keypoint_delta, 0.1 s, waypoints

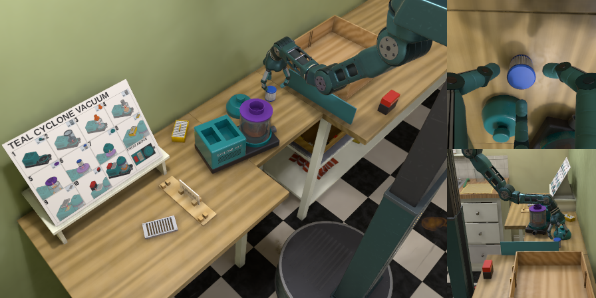R 211 1162 1394, 0 100 0, 25 0 -97, 66, tips 0 -42 153, 36 21 153, -36 21 153. Base. Camera 2096, 0 75 66, 100 0 0

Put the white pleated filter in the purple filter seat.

R496513496503499490497499511t500506499i493496498m507496498 B500500500
